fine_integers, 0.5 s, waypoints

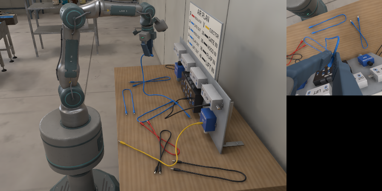R 457 191 1120, 6 9 -99, 49 86 11, 9. Base. Camera 414 -1222 1663, 0 87 -50, 100 -1 -1
45690,19070,111975,7933,29944,1598,857,0,0,0

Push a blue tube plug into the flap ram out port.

45294,29777,115702,-1260,31358,739,557,2,7,4
